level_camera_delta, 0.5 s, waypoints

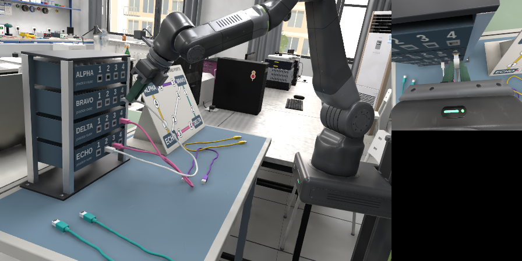R -157 191 880, -51 84 19, 35 0 94, 13. Camera 414, 3 29 96, 99 -11 0

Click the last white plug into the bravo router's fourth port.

R504500500501501503487
